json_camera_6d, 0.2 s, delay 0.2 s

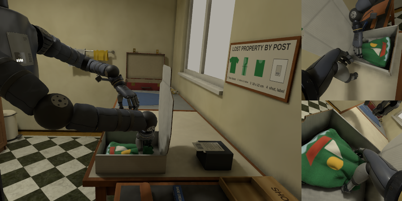R -45 237 850, -5 97 24, -7 -24 97, 96, tips 15 -16 120, 21 118 116, 4 115 120, -13 113 118, -28 109 99. L -119 58 959, 2 98 18, -79 -9 61, 39, tips 14 -20 125, 21 -74 125, 4 -74 125, -12 -74 122, -28 -76 110. Base. Camera 442, 5 -97 -23
{"right": {"position": [-0.045, 0.237, 0.850], "rotation": [-0.996, -0.033, -0.078, -0.068, -0.241, 0.968], "gripper": 0.096, "thumb": [0.015, -0.016, 0.120], "index": [0.021, 0.118, 0.116], "middle": [0.004, 0.115, 0.120], "ring": [-0.013, 0.113, 0.118], "little": [-0.028, 0.109, 0.099]}, "left": {"position": [-0.119, 0.058, 0.959], "rotation": [-0.614, 0.158, -0.773, -0.789, -0.092, 0.608], "gripper": 0.039, "thumb": [0.014, -0.020, 0.125], "index": [0.021, -0.074, 0.125], "middle": [0.004, -0.074, 0.125], "ring": [-0.012, -0.074, 0.122], "little": [-0.028, -0.076, 0.110]}, "base": [0.000, 0.000, 0.000]}

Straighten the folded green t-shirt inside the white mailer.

{"right": {"position": [-0.044, 0.240, 0.849], "rotation": [-0.996, -0.035, -0.079, -0.068, -0.234, 0.970], "gripper": 0.088, "thumb": [0.015, 0.003, 0.124], "index": [0.021, 0.108, 0.120], "middle": [0.004, 0.108, 0.122], "ring": [-0.013, 0.112, 0.118], "little": [-0.028, 0.110, 0.099]}, "left": {"position": [-0.119, 0.059, 0.959], "rotation": [-0.614, 0.158, -0.773, -0.789, -0.092, 0.608], "gripper": 0.039, "thumb": [0.015, -0.020, 0.125], "index": [0.021, -0.074, 0.125], "middle": [0.004, -0.074, 0.125], "ring": [-0.012, -0.074, 0.122], "little": [-0.028, -0.076, 0.110]}, "base": [0.000, 0.000, 0.000]}
